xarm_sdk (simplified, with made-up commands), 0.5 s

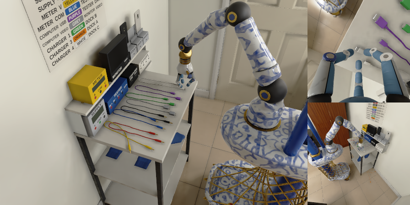R 488 -182 862, 0 0 -100, 100 7 0, 29, tips 0 -22 147, 20 11 147, -20 11 147. Base. Camera 180 912 1749, 31 -67 -67, -92 -38 -4
arm.set_servo_cartesian([488.5, -182.0, 862.0, -179.8, 0.3, 94.1])
arm.set_gripper_position(174)
arm.move_thumb(0.0, -22.5, 146.6)
arm.move_index(19.5, 11.3, 146.6)
arm.move_middle(-19.6, 11.2, 146.7)
base.move(0.0, 0.0, 0.0)

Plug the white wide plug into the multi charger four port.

arm.set_servo_cartesian([487.4, -179.9, 834.2, -180.1, 0.1, 94.1])
arm.set_gripper_position(175)
arm.move_thumb(0.0, -22.6, 146.6)
arm.move_index(19.3, 11.1, 146.5)
arm.move_middle(-19.4, 11.0, 146.7)
